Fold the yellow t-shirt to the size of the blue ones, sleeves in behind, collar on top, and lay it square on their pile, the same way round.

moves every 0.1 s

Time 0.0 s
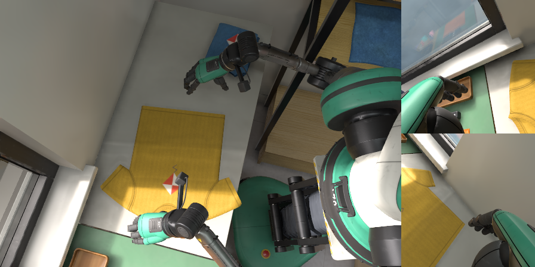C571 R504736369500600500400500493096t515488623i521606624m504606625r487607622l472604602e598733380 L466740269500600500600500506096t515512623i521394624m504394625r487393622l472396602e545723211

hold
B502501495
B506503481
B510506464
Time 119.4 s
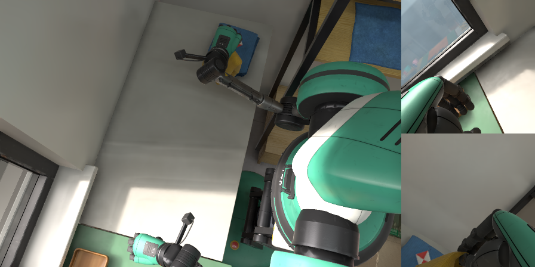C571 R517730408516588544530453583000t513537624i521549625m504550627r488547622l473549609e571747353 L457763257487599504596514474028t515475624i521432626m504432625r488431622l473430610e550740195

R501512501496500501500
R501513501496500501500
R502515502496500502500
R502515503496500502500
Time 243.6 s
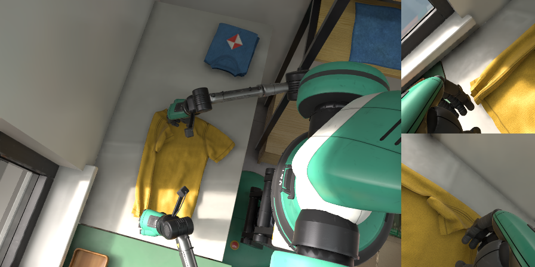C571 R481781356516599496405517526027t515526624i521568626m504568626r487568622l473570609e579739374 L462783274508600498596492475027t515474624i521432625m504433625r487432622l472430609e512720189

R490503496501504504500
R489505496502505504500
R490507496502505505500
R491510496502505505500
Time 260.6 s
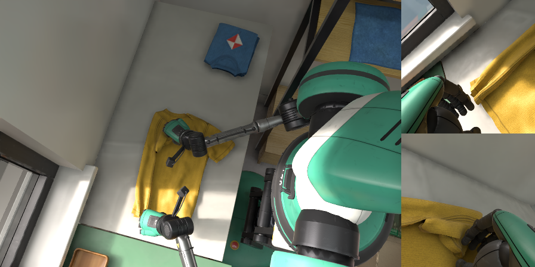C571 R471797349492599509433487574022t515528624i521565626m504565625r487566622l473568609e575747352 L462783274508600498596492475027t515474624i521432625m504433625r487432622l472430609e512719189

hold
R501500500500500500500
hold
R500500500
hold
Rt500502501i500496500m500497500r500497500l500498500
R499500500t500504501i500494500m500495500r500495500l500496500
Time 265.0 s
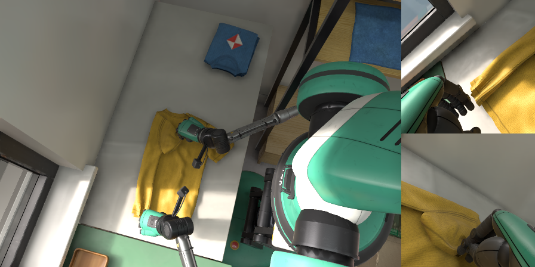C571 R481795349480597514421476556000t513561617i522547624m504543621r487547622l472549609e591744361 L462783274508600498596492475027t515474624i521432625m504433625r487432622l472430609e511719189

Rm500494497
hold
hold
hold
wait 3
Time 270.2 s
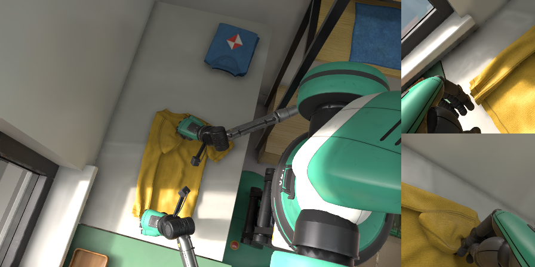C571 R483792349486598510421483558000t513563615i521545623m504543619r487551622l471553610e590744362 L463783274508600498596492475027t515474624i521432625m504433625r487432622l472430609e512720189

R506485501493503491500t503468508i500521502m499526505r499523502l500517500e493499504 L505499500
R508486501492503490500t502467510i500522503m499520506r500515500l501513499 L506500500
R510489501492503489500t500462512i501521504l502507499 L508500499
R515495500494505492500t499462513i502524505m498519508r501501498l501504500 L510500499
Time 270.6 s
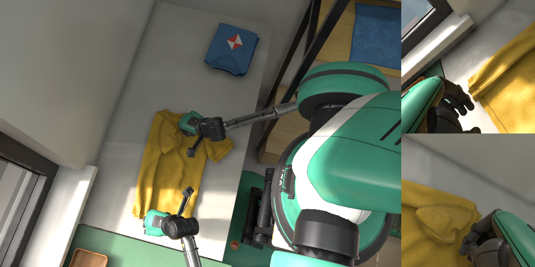C571 R488787350501600499422501563000t514562613i521545618m505544615r487569622l472569609e588744363 L466782274508600498596492475027t515474624i521432625m504433625r487432622l472430609e513719188

R519498499497507495500i502524505 L511500500
R525500497498508497500t499462512i502524505m498520508l500501500 L513500501
R529499496498508498500t498462512i503522506 L516501500500500501500
R533500495498508498500t498462511i503521506m497519508 L518501500
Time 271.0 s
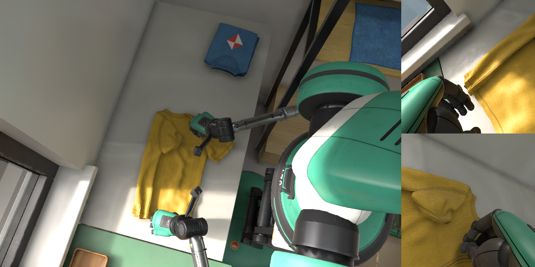C571 R499787348504600495431507572000t514561614i522549618m504546615r487569621l472571609e595744360 L472783274507600498596493475027t515474624i521432625m504433625r487432622l472430609e515720186

R536500494498509498500t497462511m497519509 L518501500
R536500493499509498500t496462510i504522507m497519508e526493497 L517501501500500501500
R533500493499509498500i504521507m497520508 L516502501
R529501494498508498500t495463510i505522508 L515502500
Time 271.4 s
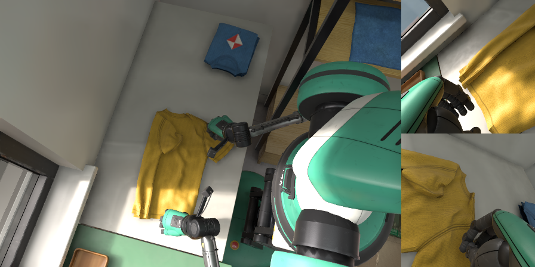C571 R514787345506599491441510580000t514552617i524556621m503554618r487569621l472571609e606741358 L480783274506600498597494475027t515474624i521432625m504433625r487432622l472430609e517721185

R525501494498508498500 L514502500500500500500
R519501495500507499500t498485502i501507502m499510503 L510502500501500501500
R513502496502505500500t501496500i498501500 L508502501501500502500
R509506497503502501500t502500500 L506503501
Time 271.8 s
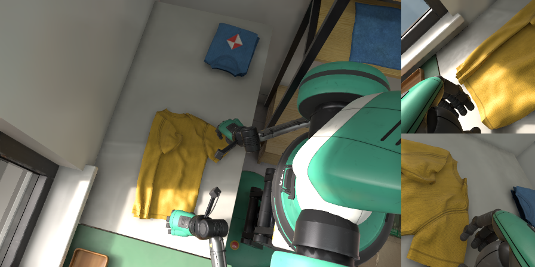C571 R522787343505599491449510585032t511523623i525570626m501570624r487569621l472571609e613739355 L484784274504600499597496475027t515474624i521432625m504433625r487432622l472430609e520722184

R508511498504500502500t502500501i498499500m500501501 L505503501500500502500
R506514499505500503500t502501501i498499501 L505504500500500502500
R505515499505500503500i498499500 L504504500501501502500
R503515499504500502500t502501500m500499500 L502503500
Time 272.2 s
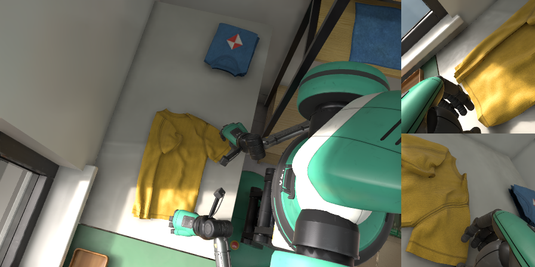C571 R524794343501600498449502586031t513524624i523569626m501571625r487569621l472571609e616737355 L486786274501600500596499474027t515474624i521432625m504433625r487432622l472430609e521722184

R502513499503500502500 L502502500500500501500
R501507499i499500500m501499500
L500501500
Rm501499500
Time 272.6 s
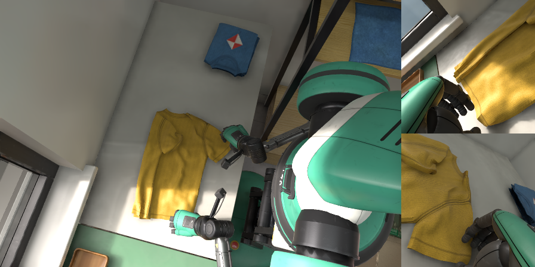C571 R524796342500600500449500586030t514525624i522569626m502570625r487569621l472571609e616737354 L486787274501600500597499474027t515474624i521432625m504433625r487432622l472430609e522723184

Ri500499500m502499500
Rt501501500i499499500
hold
hold
R500501500
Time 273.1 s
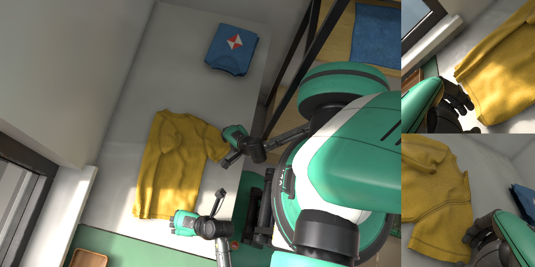C571 R524796342500600500449500586028t515525624i521568626m504569625r487569621l472571609e616737354 L486787274501600500597499474027t515474624i521432625m504433625r487432622l472430609e522723184

R500502500
R500502500
R500502500
R500502500
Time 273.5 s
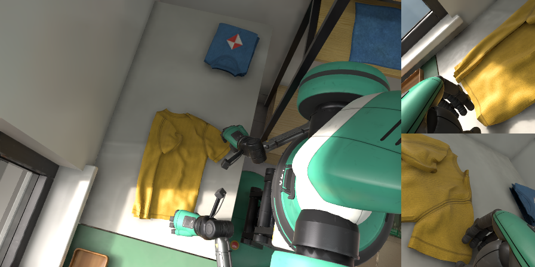C571 R524797342500600500449500586028t515525624i521568626m504569625r487569621l472571609e616737354 L486787274501600500597499474027t515474624i521432625m504433625r487432622l472430609e522723184

R500502500
R500502500
R500502500
R500502500
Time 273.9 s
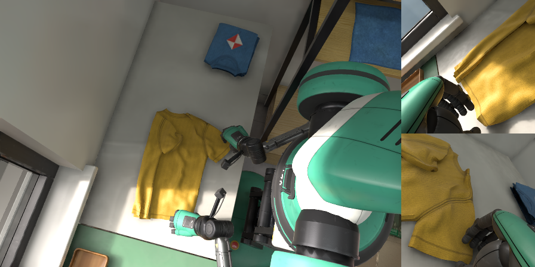C571 R524798342500600500449500586028t515525624i521568626m504569625r487569621l472571609e616737354 L486787274501600500597499474027t515474624i521432625m504433625r487432622l472430609e522723184

R500503500
R500503500
hold
hold
R500503500t500504500i501495500m500496500r500496500l500495500
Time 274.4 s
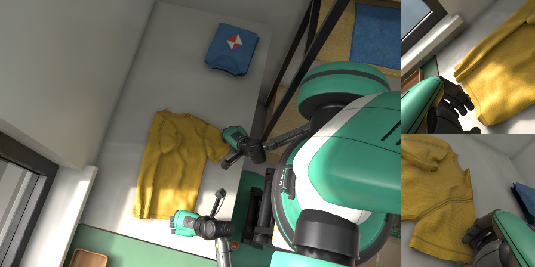C571 R524799342499600500449499586027t515526624i520568625m504568625r487569621l472571609e616737354 L486787274501600500597499474027t515474624i521432625m504433625r487432622l472430609e522723184

hold
R501502499t500504500i500495500m500496500r500496500l500495500
Rt500504500i500495500m500496500r500496500l500495500
Ri500495500m500496500r500496500l500495500
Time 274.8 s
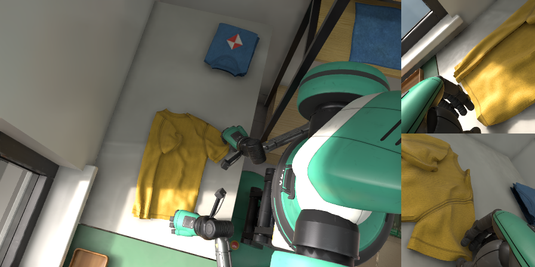C571 R524799342499600500449499586016t515531624i521562626m504563625r487563621l472563609e616737354 L486787274501600500597499474027t515474624i521432625m504433625r487432622l472430609e522723184

Rt500504500i500494500m500496501r500496500l500494500
Rt500504500i500494500m500496501r500496500l500494500
Rt500504500i500494500m500495500r500496500l500494500
Rt500504500i500493500m500494500r500496500l501494500
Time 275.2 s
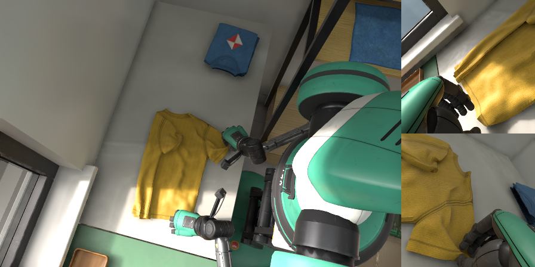C571 R524799342499600500449499586006t515535624i521556626m504557625r487558621l472556609e616737354 L486787274501600500597499474027t515474624i521432625m504433625r487432622l472430609e522723184

Rt500504500i500493499m500495500r500496500l501494500
Rt500505500i500492498m500495500r500496500l500494500
Rt500505500m500494500r500495500
Rt500506500i500498500m500494500r500495500
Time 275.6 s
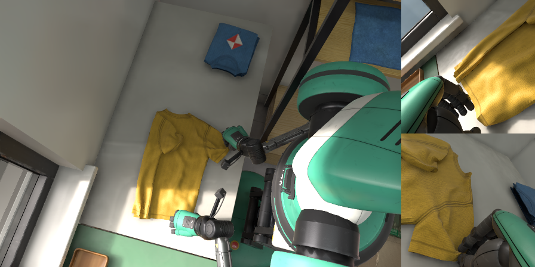C571 R524799342499600500449499586000t514537625i522551626m504551626r487553621l472549610e616737354 L486787274501600500597499474027t515474624i521432625m504433625r487432622l472430609e522723184

Rt501505499i499497499m500499499r500494500
Rt503523492i498487495m501494497r500495500
Rt505539480i497478490m501489494
R501502500t508548470i497472485m501486492
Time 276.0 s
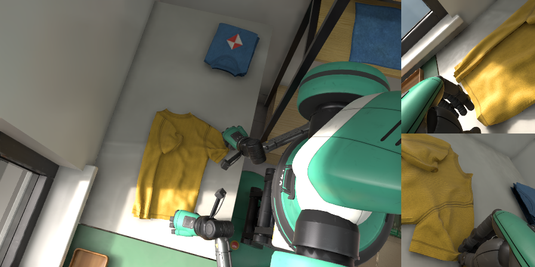C571 R524799342499600500449500586000t514539625i521550625m504550626r487547622l472549610e616737354 L486787274501600500597499474027t515474624i521432625m504433625r487432622l472430609e522723184

Rm501486492
Rt508547470
hold
R501502500
hold
R501503500
hold
R501502501
hold
hold
hold
R501503500
hold
R501502500
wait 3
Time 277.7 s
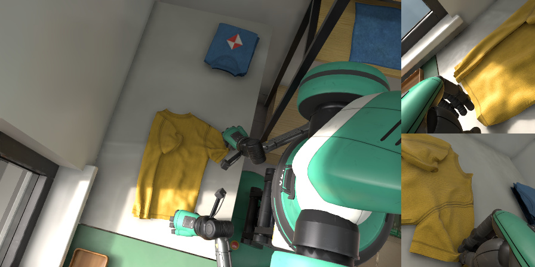C571 R524799342499600500449500586000t514540625i521549625m504550625r487547621l472549610e616737354 L486787274501600500597499474027t515474624i521432625m504433625r487432622l472430609e522723184

R500496501499499499500
R499490501498499498500
R498484501497499498500
R497481501496498498500
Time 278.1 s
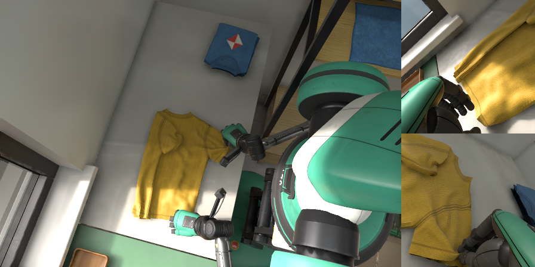C571 R524794342502600497447504585000t514540625i521549625m504550625r487547621l472549610e616737355 L486787274501600500597499474027t515474624i521432625m504433625r487432622l472430609e522723184

R496480502496497497500
R494479502497497497500
R492479502497496498500
R491478502497496498500
